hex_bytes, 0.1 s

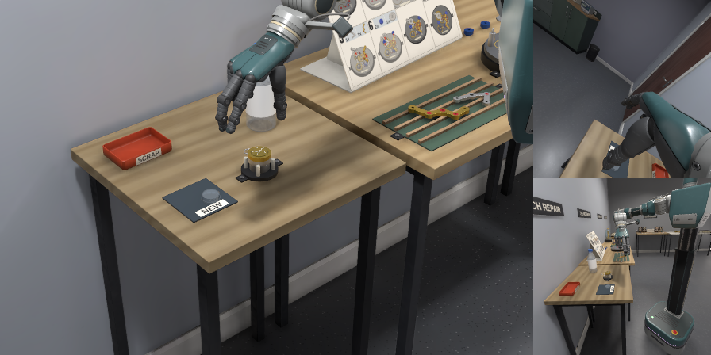R -23 728 1263, -11 98 -18, -74 -20 -65, 96, tips 15 -12 123, 23 106 124, 6 106 125, -10 40 67, -21 39 60. Base. Camera 946, 0 56 83, 100 1 0

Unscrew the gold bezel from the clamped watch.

7277537B387A7CB8FF000800800800800800800800800800800800800800800800800800800
